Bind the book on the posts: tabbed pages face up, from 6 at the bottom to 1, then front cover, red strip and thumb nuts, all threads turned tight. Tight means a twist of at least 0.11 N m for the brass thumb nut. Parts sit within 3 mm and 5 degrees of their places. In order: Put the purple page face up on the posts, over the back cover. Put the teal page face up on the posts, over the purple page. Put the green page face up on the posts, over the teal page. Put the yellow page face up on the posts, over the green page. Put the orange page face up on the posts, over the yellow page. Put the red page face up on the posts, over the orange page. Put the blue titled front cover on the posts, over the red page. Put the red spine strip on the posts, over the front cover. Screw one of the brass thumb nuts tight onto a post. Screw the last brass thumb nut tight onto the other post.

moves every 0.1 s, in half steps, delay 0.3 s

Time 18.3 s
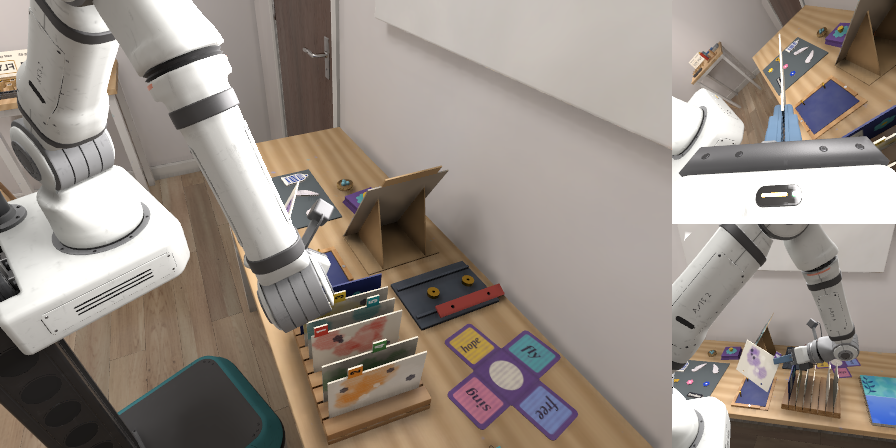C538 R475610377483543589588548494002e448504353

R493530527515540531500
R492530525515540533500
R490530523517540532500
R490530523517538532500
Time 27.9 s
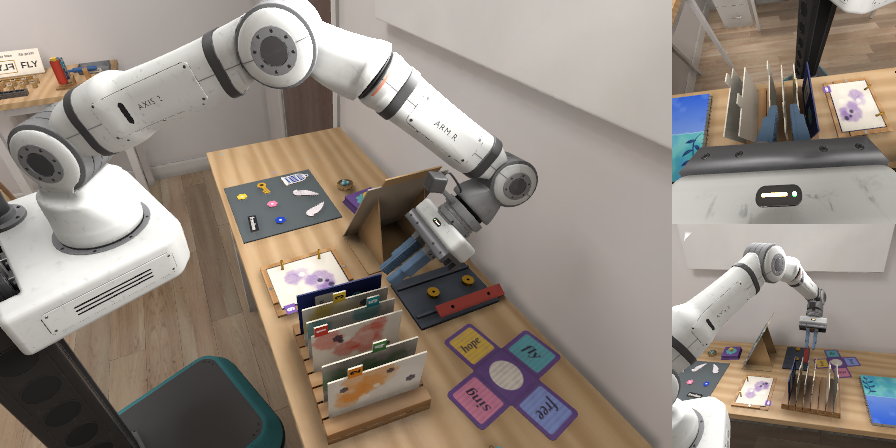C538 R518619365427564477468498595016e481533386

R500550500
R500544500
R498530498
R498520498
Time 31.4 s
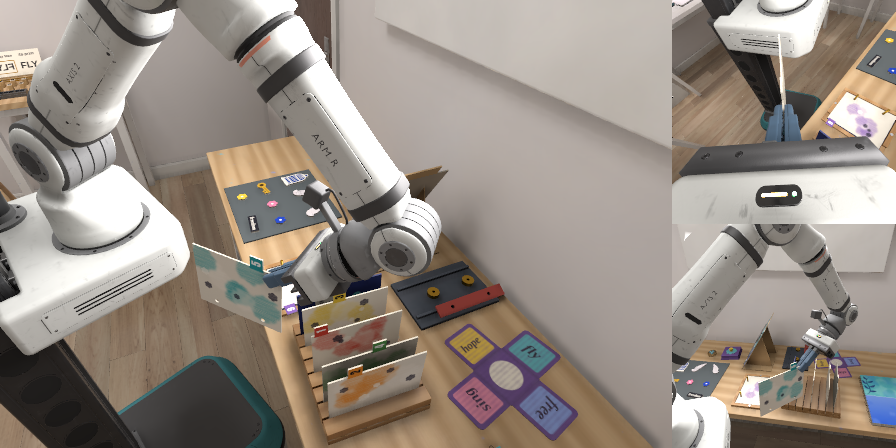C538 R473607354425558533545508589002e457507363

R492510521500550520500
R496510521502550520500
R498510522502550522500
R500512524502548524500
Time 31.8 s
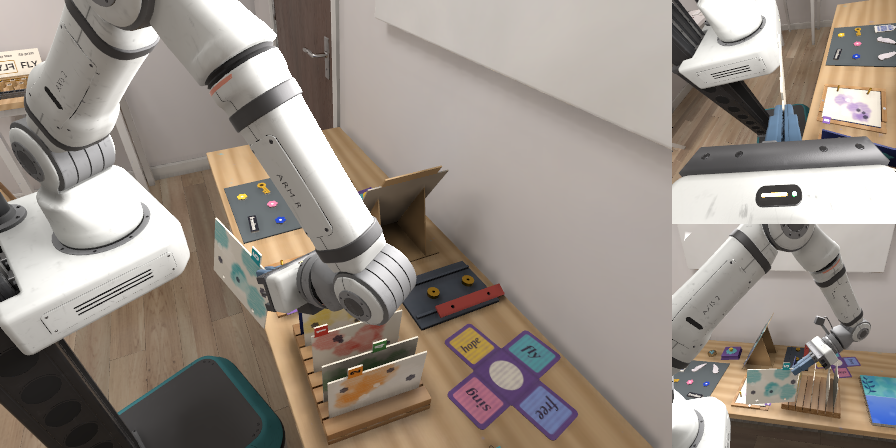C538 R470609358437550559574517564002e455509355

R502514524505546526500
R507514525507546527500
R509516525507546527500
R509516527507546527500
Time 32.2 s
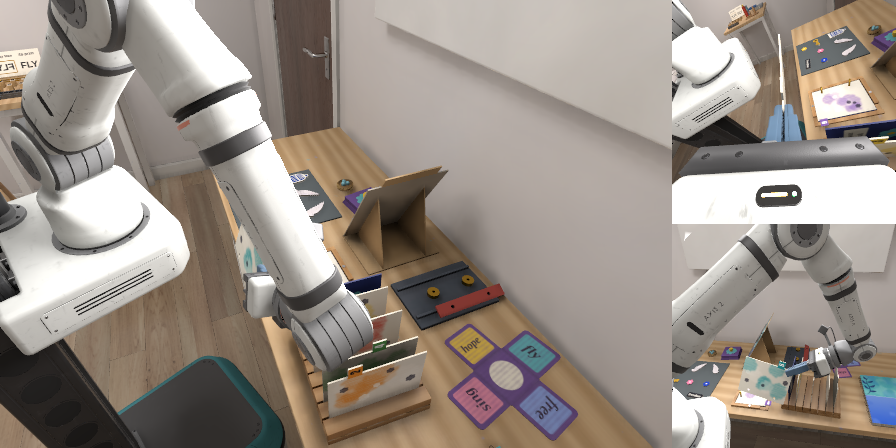C538 R469612362456540580589531534002e453512347

R509516529509546529500
R509520529509544529500
R507524529509544531500
R505526532509542531500
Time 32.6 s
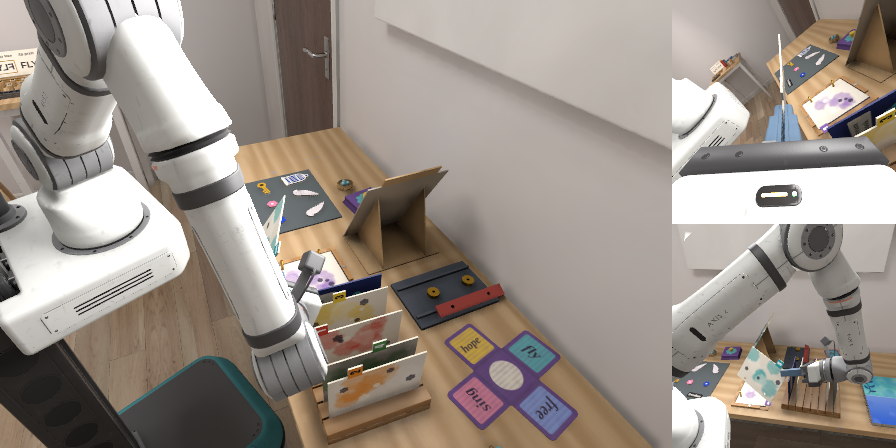C538 R471615368479529594587548505002e451516341

R502528536509540533500
R500530538510540535500
R496532539512540537500
R494534541512538537500
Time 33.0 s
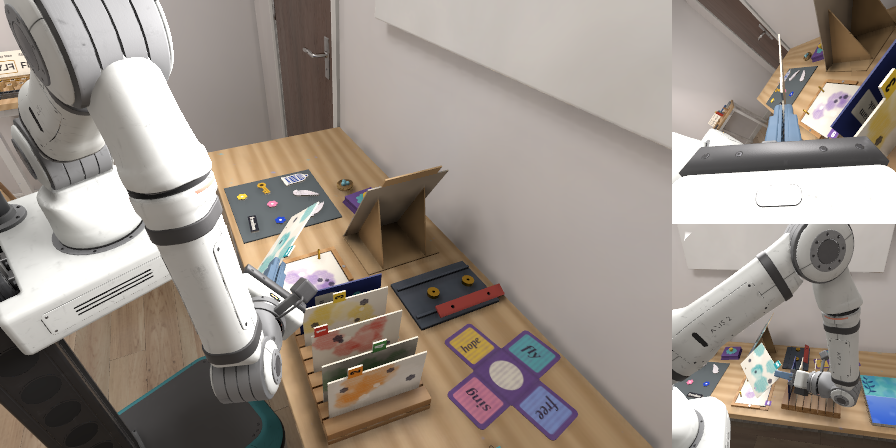C538 R473620375506520598571568482002e450520336

R494536541512536537500
R494540541510534535500
R496544537509532533500
R499548526506522523500
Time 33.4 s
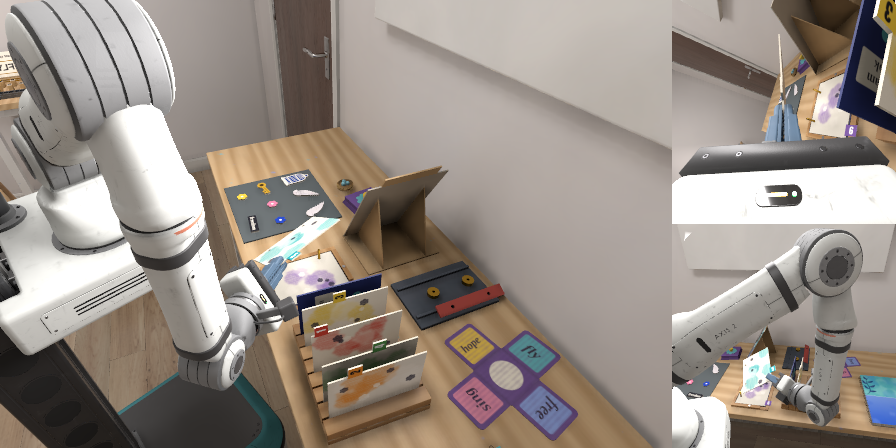C538 R472628383530516594543586472002e451525332

R503552514503510512500
R505544506500504504500
R504532504
R502516502
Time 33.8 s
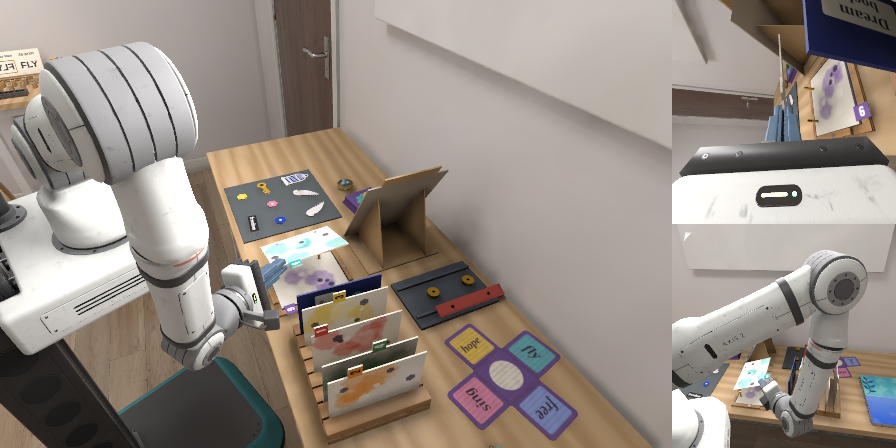C538 R471638391547519586515595471002e455535329

R500504500
hold
hold
hold
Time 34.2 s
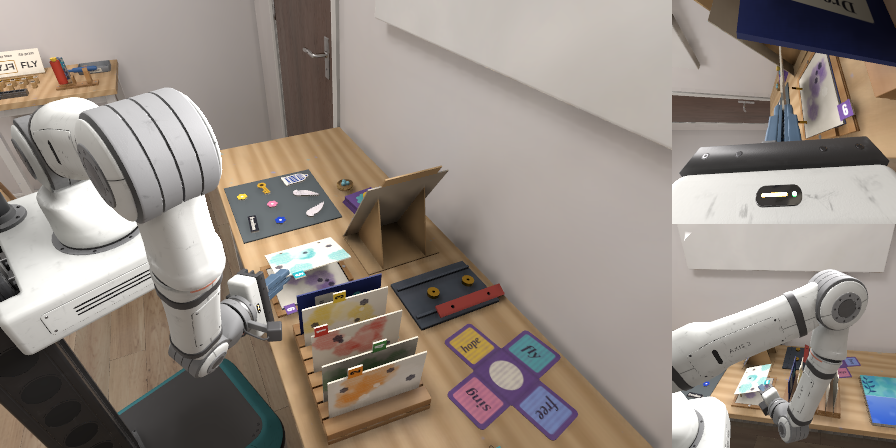C538 R472645392548519586512595472002e458542328

R500504500
R498510500
R498516502
R498520502
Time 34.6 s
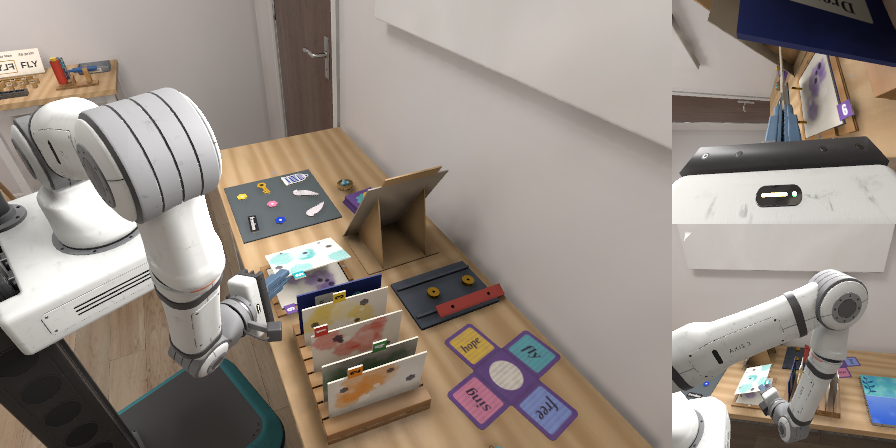C538 R472645392548520586513595471002e457542328

R500520500
R500516500
R500514500
R500512500
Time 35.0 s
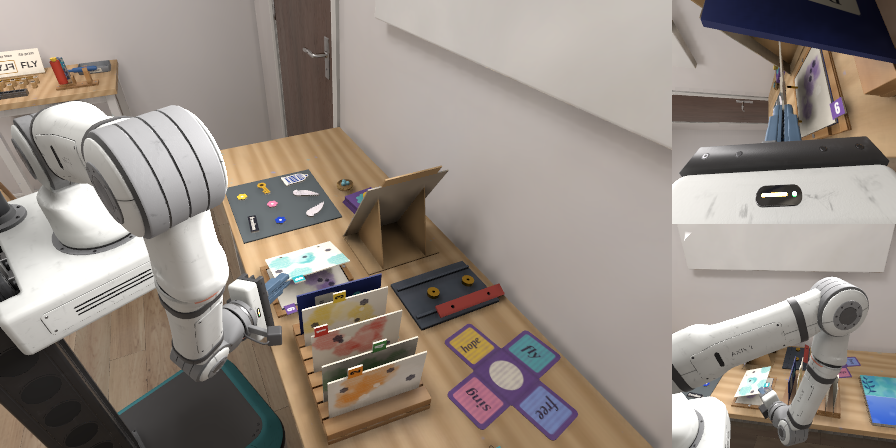C538 R472649392548520586513595471002e458546327

R500508500
R500504500
R500502500
hold
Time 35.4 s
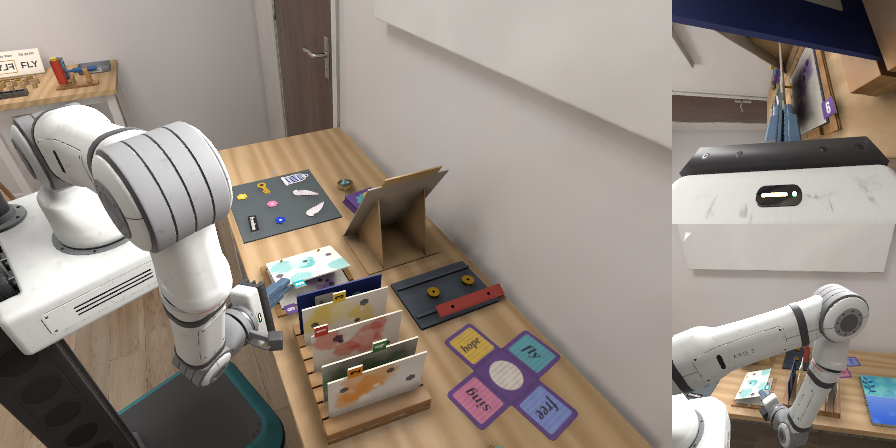C538 R472652392548520586513595471002e459549327

hold
R500504500
R500508500
R500508500
R500506500502500502540
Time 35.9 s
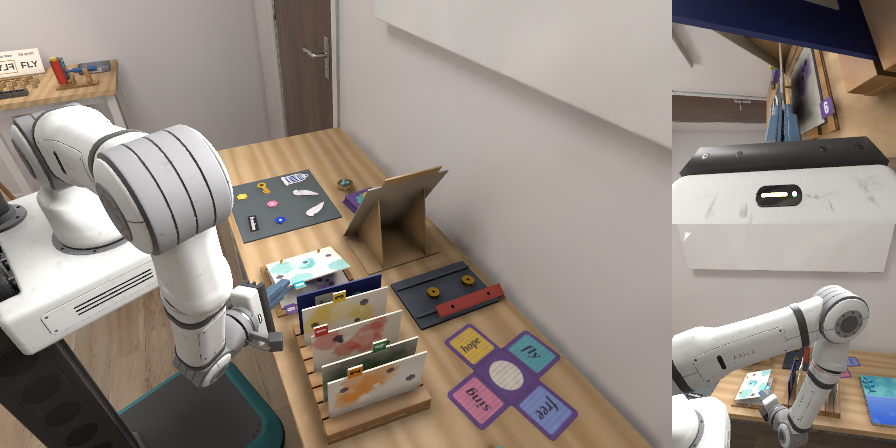C538 R472652392548520586513595471002e459550327

R500504500500500502540
R500502500500500500540
R500500500500500500540
R500500500500500500536
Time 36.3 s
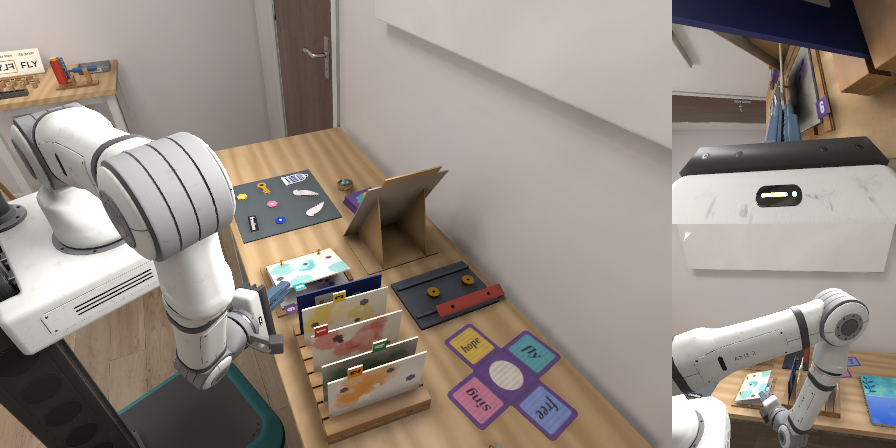C538 R472654392548519586512595472002e459552326

hold
hold
hold
hold
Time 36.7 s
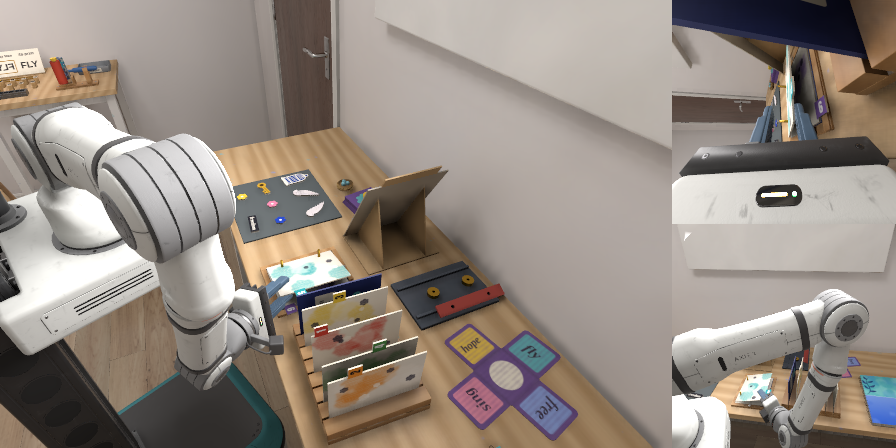C538 R472654392548520586512595472032e459552326

hold
R495498492
R490496485
R485496471
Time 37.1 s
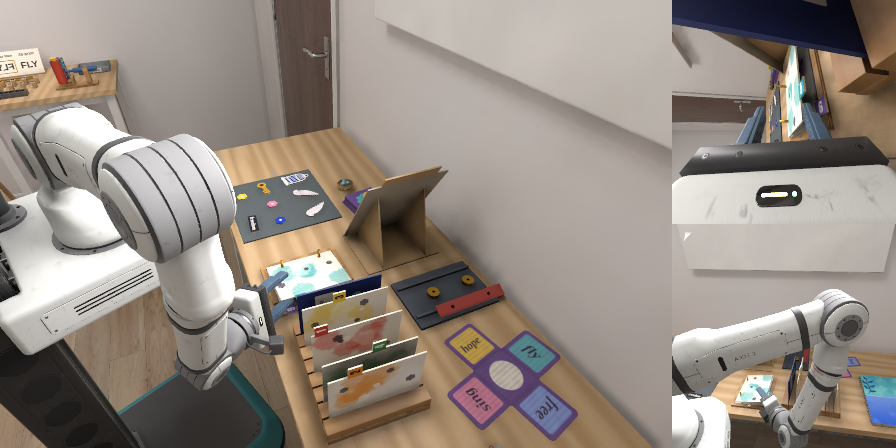C538 R472654392548520586512595472051e459552326

R480492462500500500465
R478478460
R478462464500498498500
R487450471495492490500
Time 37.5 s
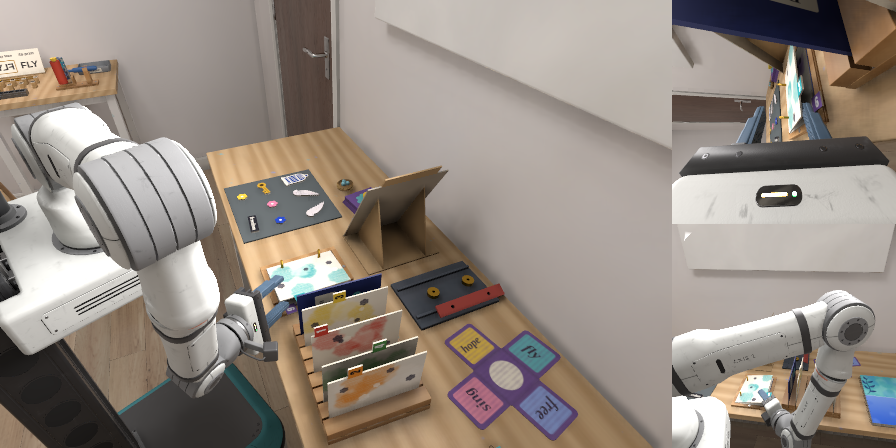C538 R469653387548520586512595472051e456551323

R496444478490482483500
R502452484485472473500
R504466483483466468500
R504472481480464466500
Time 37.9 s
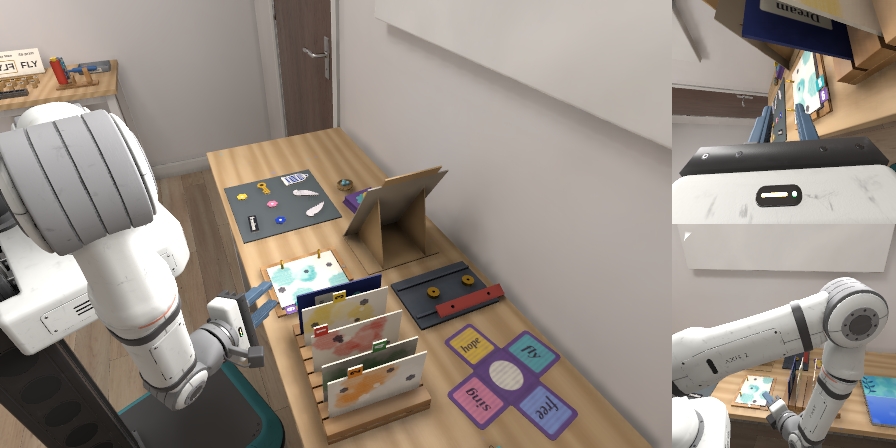C538 R466645380545520587518594470026e447543319

R504472479480466466500
R504472479480466466500
R506472479480464466500
R508474479482464466500
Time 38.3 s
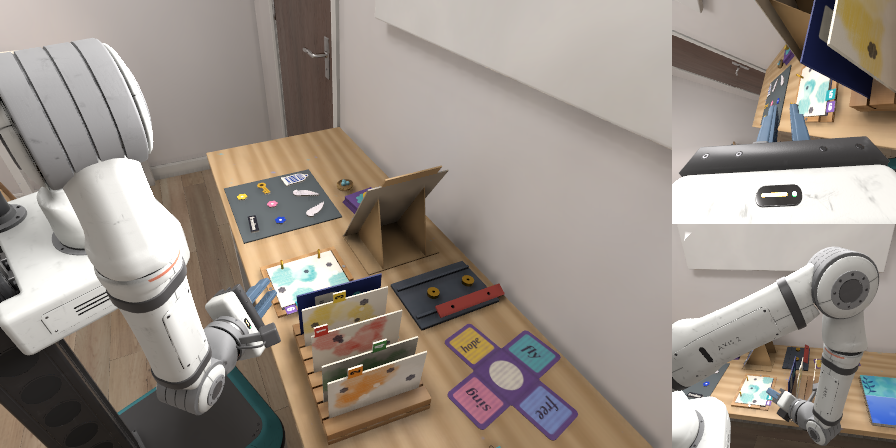C538 R467637376527524593547581465016e447531325

R508474479482464466500
R510474477484462465500
R514474476487460467500
R518476478487460469500
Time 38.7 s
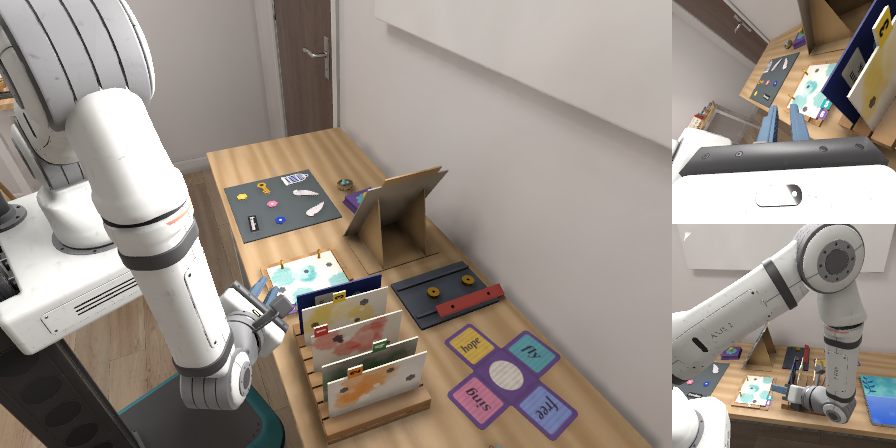C538 R468631371509533594574561471016e447522331

R520474478489460469500
R520476476491458471500
R523476473493458471500
R528478475493456473500
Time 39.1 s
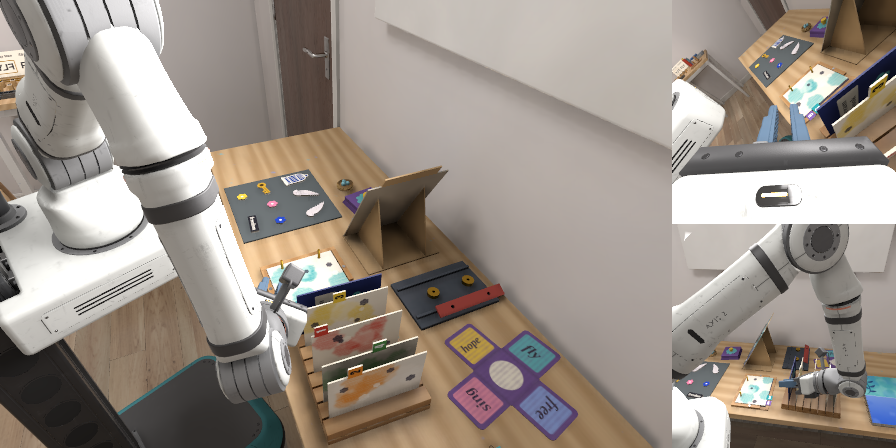C538 R471625366491543590592538491016e448515338

R530480477495454474500
R532484477496454476500
R534486476498454476500
R536488478500452480500
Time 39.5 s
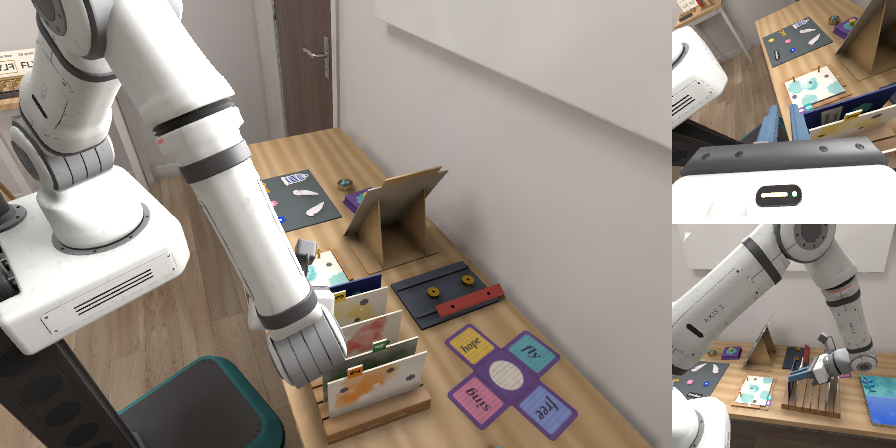C538 R476620361473552581596517521016e451512345

R540492480500452482500
R544498481501450486500
R547500483503448488500
R549500483503448490500
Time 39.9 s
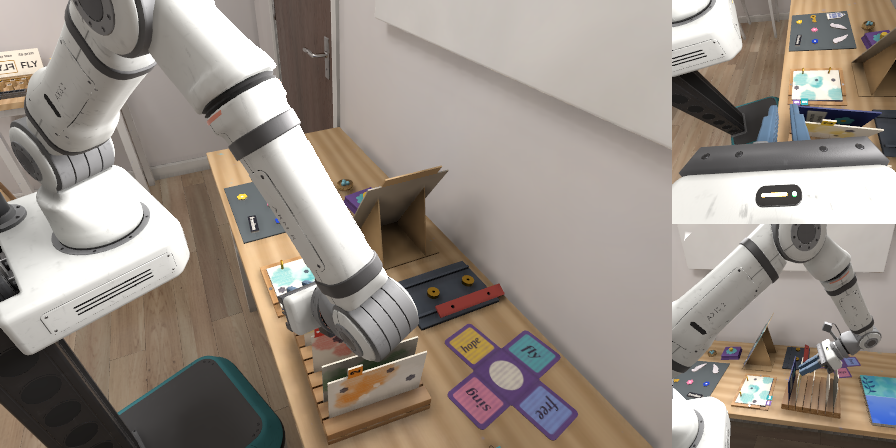C538 R484617356455559567584502554016e456513350

R549500483501450490500
R551500483499448492500
R553500483500448496500
R557502484500448498500
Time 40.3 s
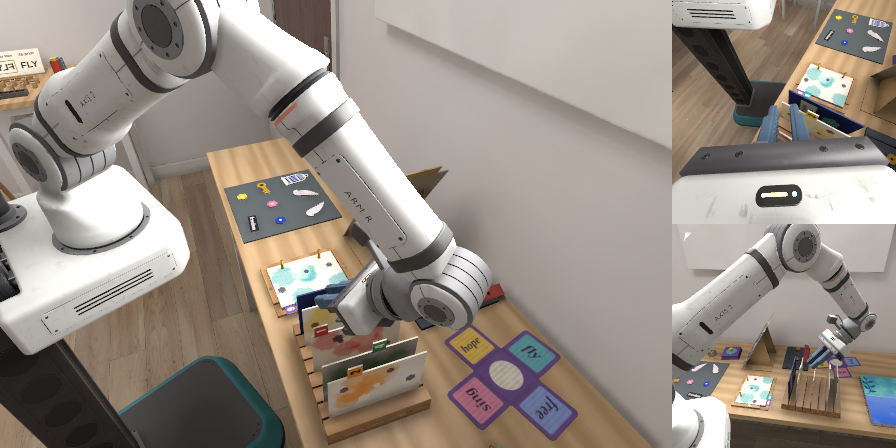C538 R494616352438563547557495582016e465520356

R559502484498448498500
R559500486496446500500
R561500486496446502500
R561502486496450502500
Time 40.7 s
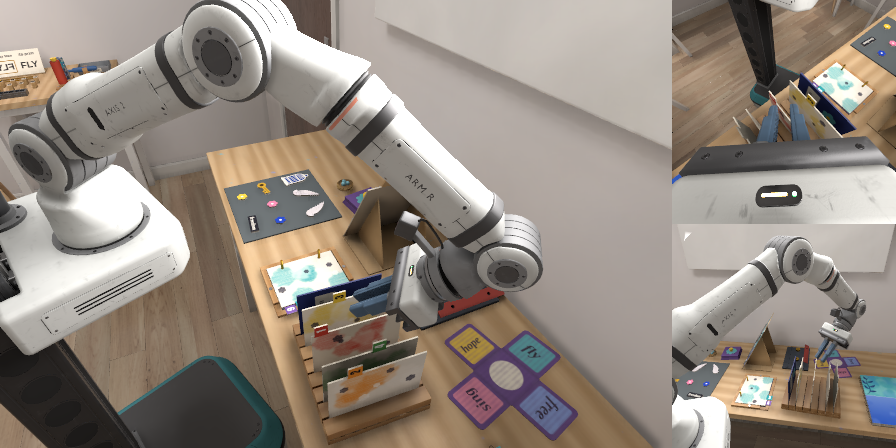C538 R506617349427565520521493598016e473529363

R557502486496454500500
R541500490498464500500
R526500495498478500500
R512500497498490500500
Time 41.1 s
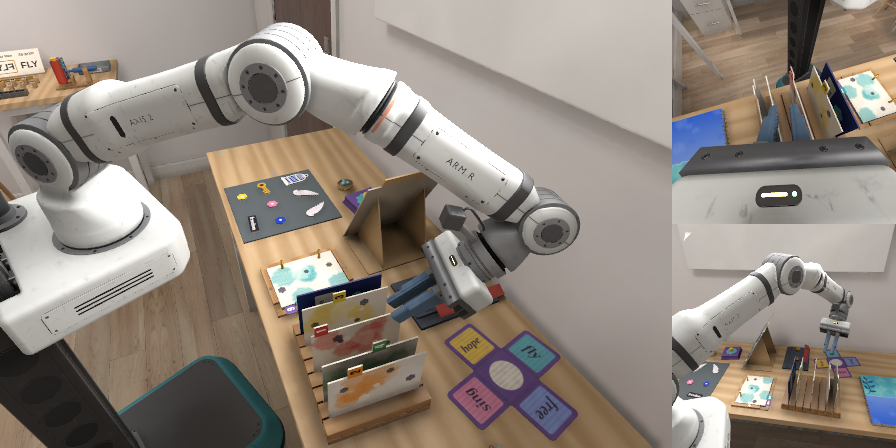C538 R520617346425565489482496598016e481539371

hold
hold
hold
R500506500
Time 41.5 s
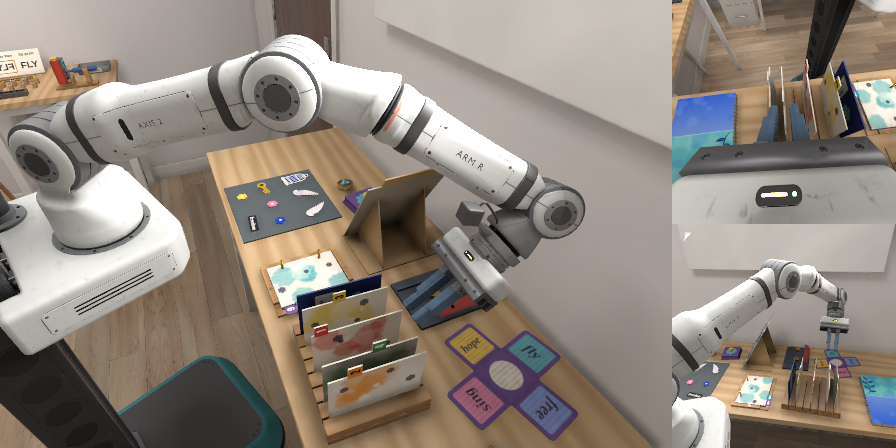C538 R524617345427564477468498595016e483543375

R500516500
R500528500
R500538500
R500548500
R498552500
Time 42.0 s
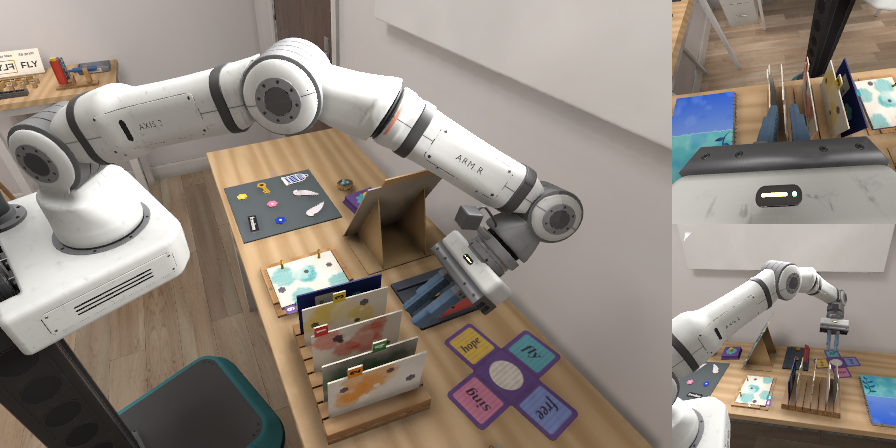C538 R524619345427564477468498595016e483544375

R498550500
R500544498
R500532498
R500518500
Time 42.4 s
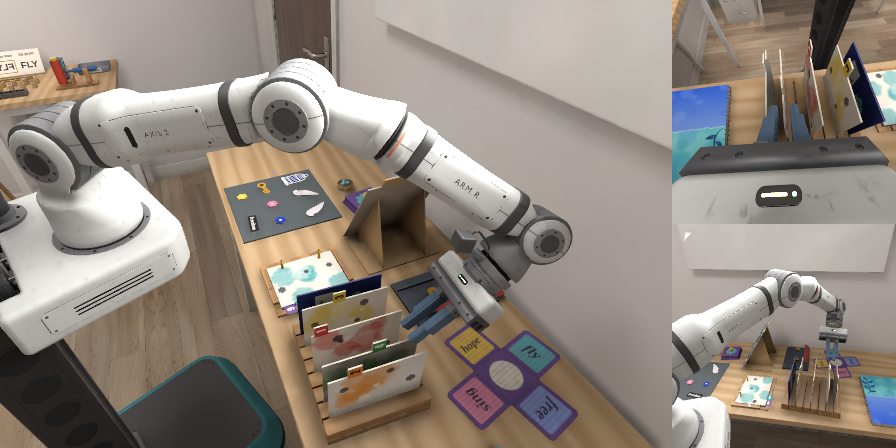C538 R524629345427564477468498595016e485550375

R500506500
R500502500
hold
R500500500500498500484
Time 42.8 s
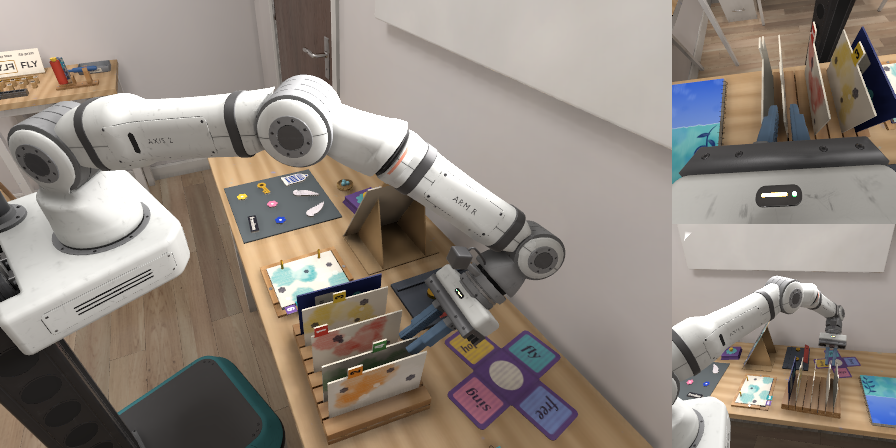C538 R524635345427564477469498595016e486556375

hold
hold
hold
hold
hold
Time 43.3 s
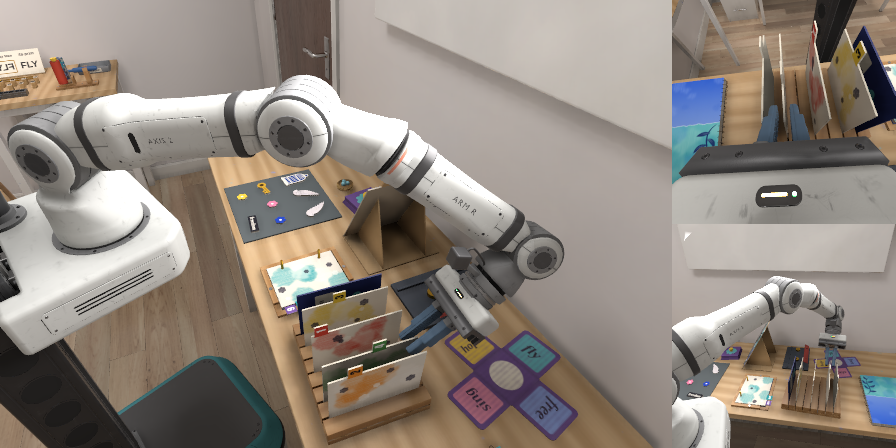C538 R524636344427564477468498595012e486556375

hold
hold
R500486500
R498470498
R489448495
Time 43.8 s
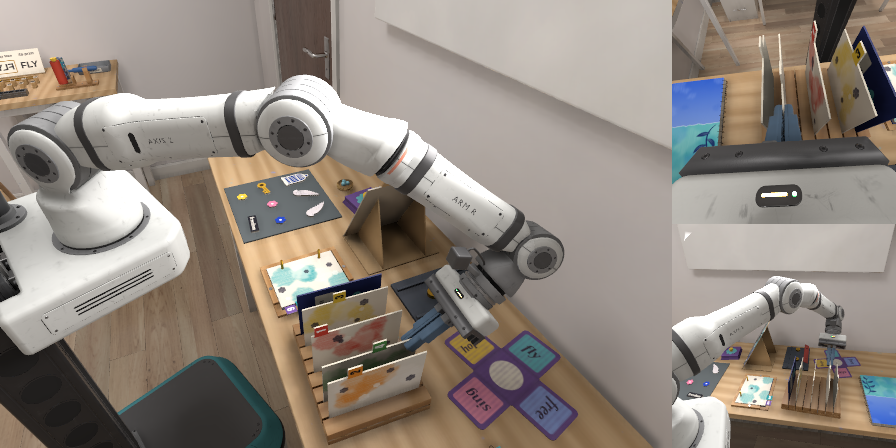C538 R524636345427564477468498595002e486556375

R475430492
R452422485500504500500
R433424479500510500500
R428444479498524502500
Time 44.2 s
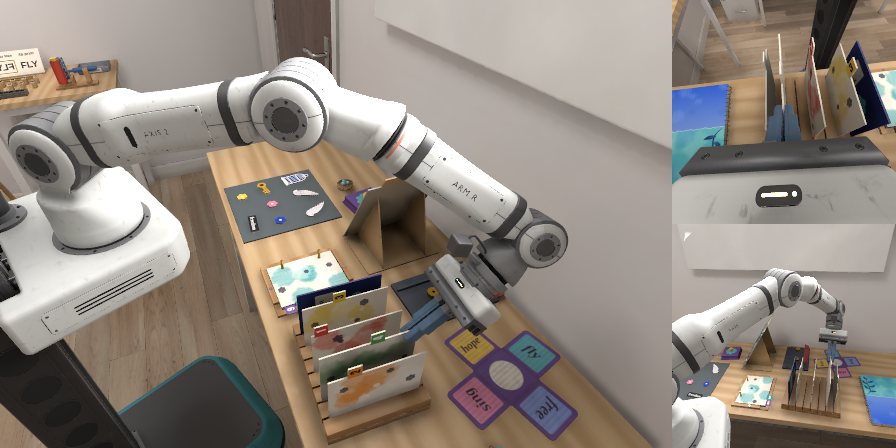C538 R523628344427564477468498595002e485550375

R430468481496538502500
R434484483496548502500
R436490484494552503500
R436492486494554503500
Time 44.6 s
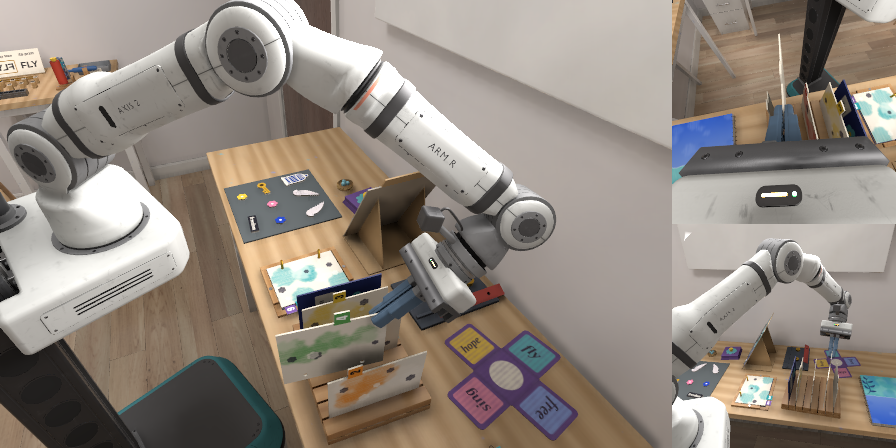C538 R509614340425564485480499598002e477530371

R439492490494554503500
R441492494494554505500
R443494498495552507500
R446494503495552509500
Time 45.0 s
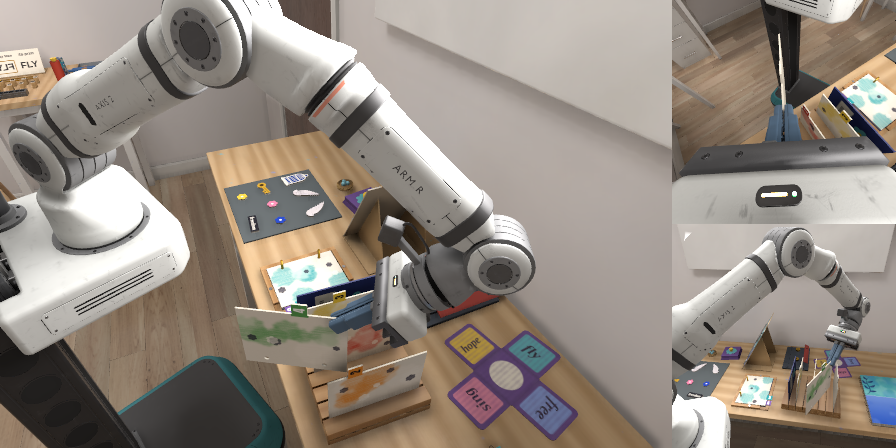C538 R495612336424563513519503598002e470524361

R449494509495552511500
R451496515493552513500
R456496521493550513500
R460498526495550515500
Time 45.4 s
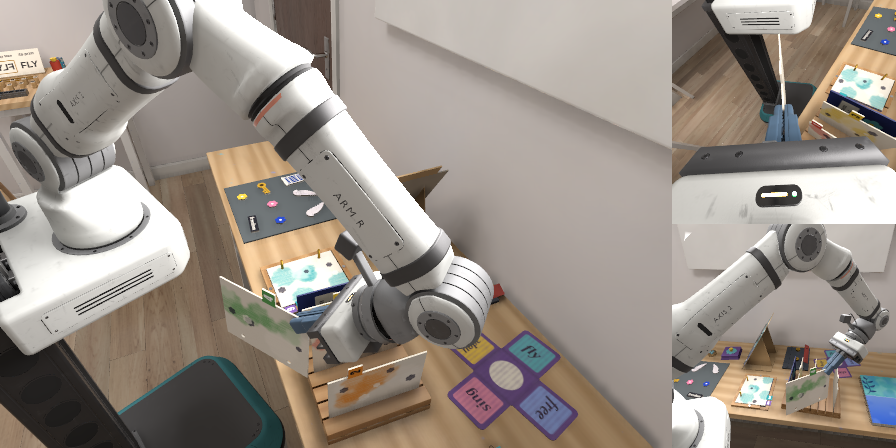C538 R483611336431560540556508583002e462519352

R463500530498550516500
R467502533500550520500
R472504539502548522500
R478508544502546522500
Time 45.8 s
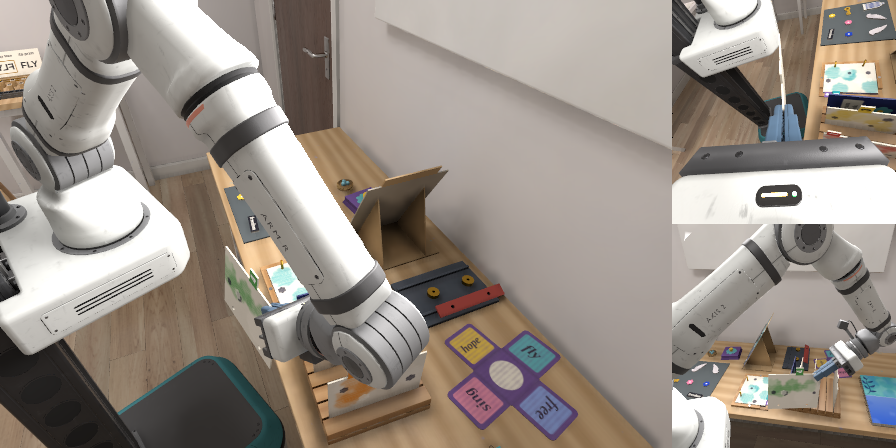C538 R473610341445556562581519555002e453513346

R483510550504546524500
R487514554507546525500
R492516555509546527500
R496518557511544527500
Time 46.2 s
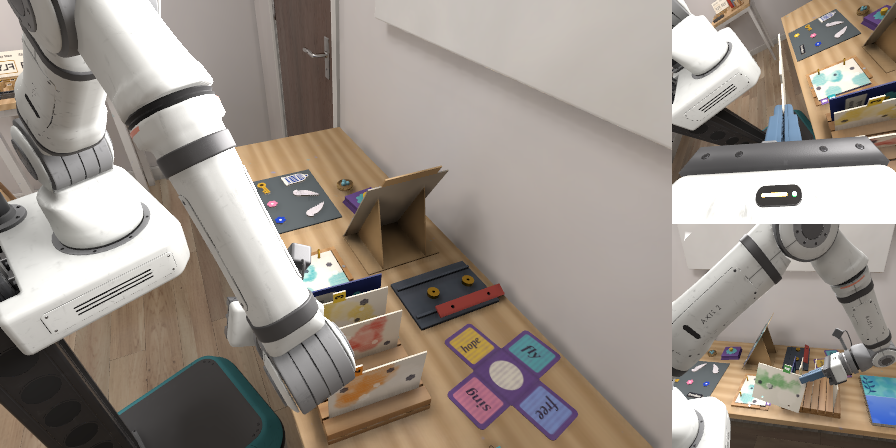C538 R468612350462547580592532524002e448511342

R498520555511544527500
R499524552511544529500
R499526550511542531500
R501528550513540531500
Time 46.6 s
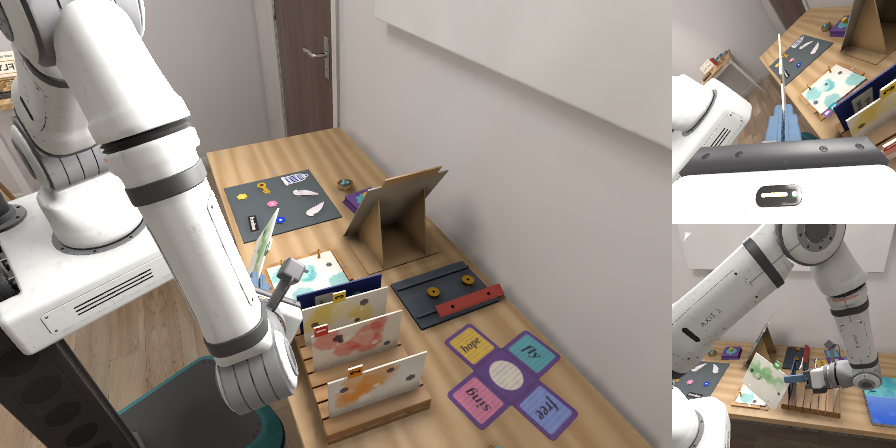C538 R466616362484535592586550496002e445512339

R505530548513540531500
R507532546513540533500
R506534544514538535500
R506536544516538535500
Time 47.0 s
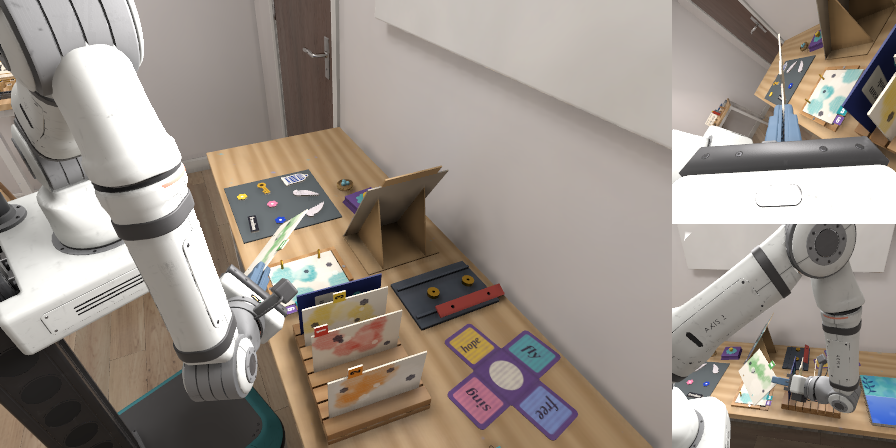C538 R466622373507525596568570477002e445516335

R508536543516538535500
R508536541513538533500
R510538537511534531500
R511544529510526523500
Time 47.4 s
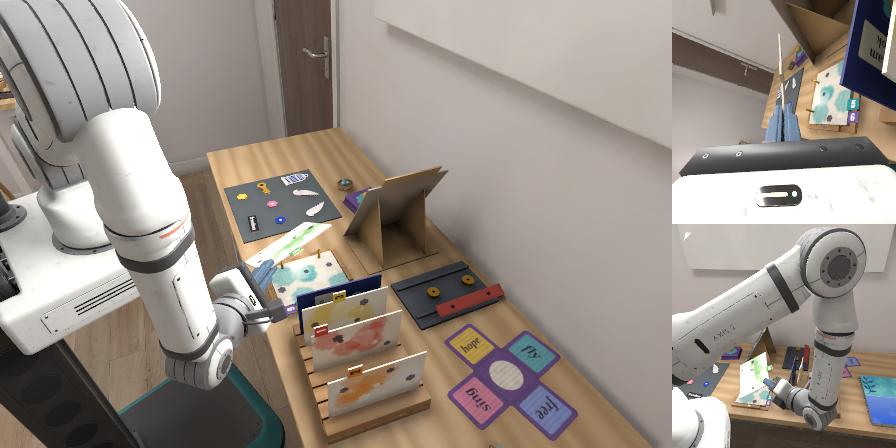C538 R468630383530519594539587470002e448524331

R514550521505516514500
R513544513
R511530507
R506514501500500500500
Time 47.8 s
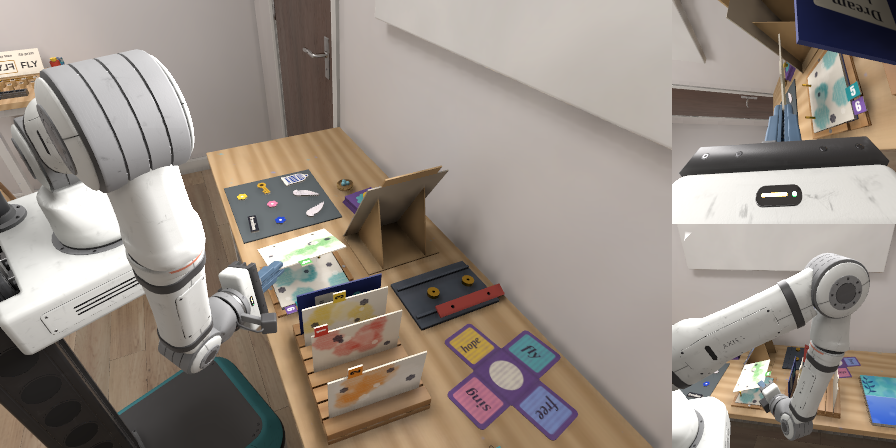C538 R470639390546519587514595472002e453534328

hold
R498500500
hold
hold
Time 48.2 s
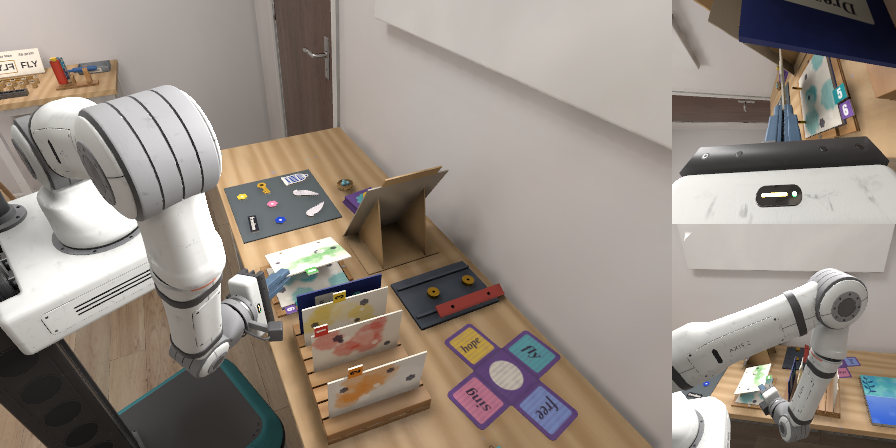C538 R472645392547520586512595472002e457542328

hold
R500504500
R500510500
R498516500502502498500
R498520500
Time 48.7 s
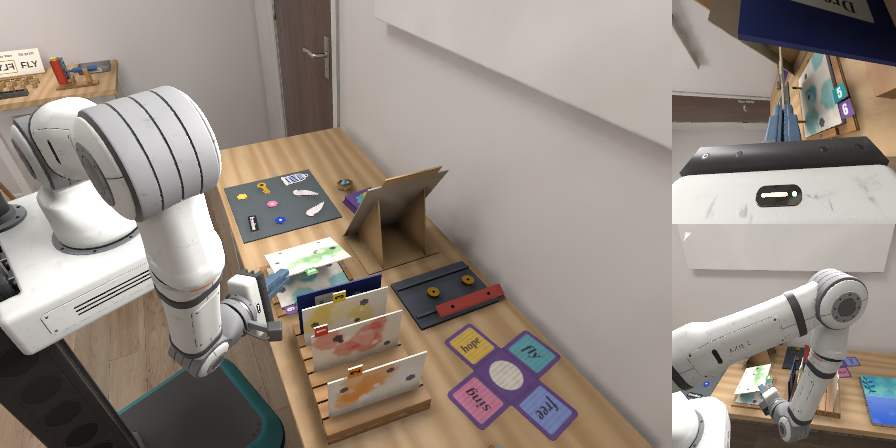C538 R472645392547520586512595472002e457542328

R498520500
R500518502
R500516502
R500512500
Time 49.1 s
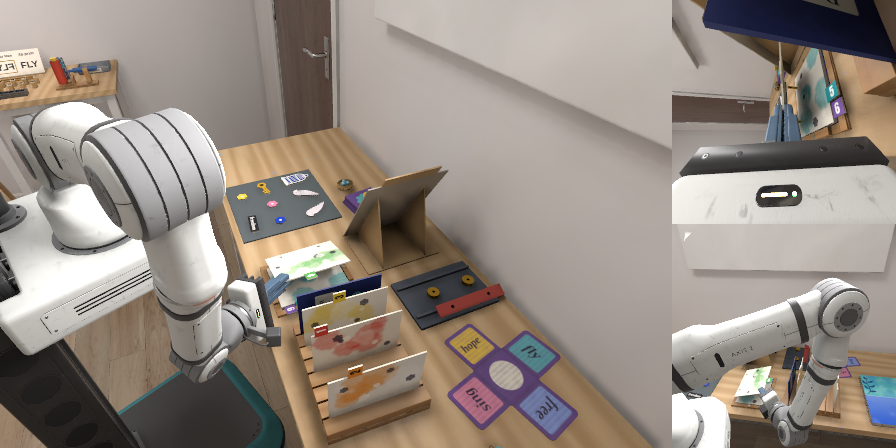C538 R472648392548518586513595472002e458546327

R500508498
R500506500
hold
hold
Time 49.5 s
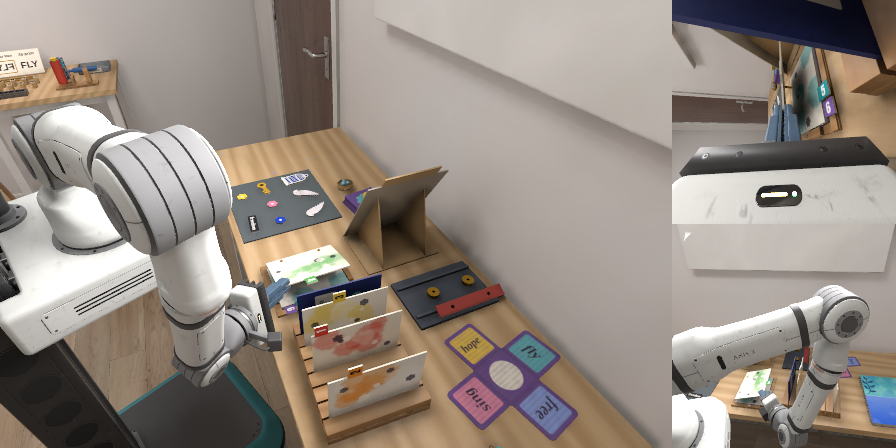C538 R472652392548519586513595472002e459550326

hold
R500504500
R500508500
R500508500
R500506500500500500540
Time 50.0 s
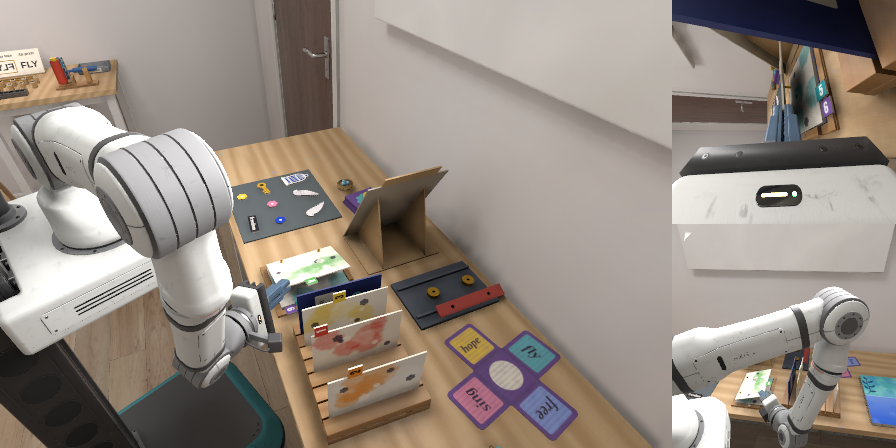C538 R472652392548519586513595472002e459551326

R500504500500500500540
R500502500500500500540
R500500500500500500540
R500500500500500500534
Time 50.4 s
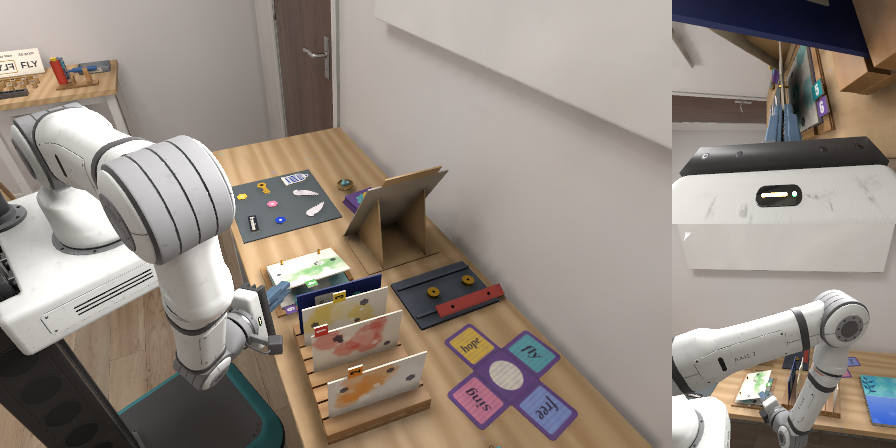C538 R472654392548519586513595472002e459552326

hold
hold
hold
hold
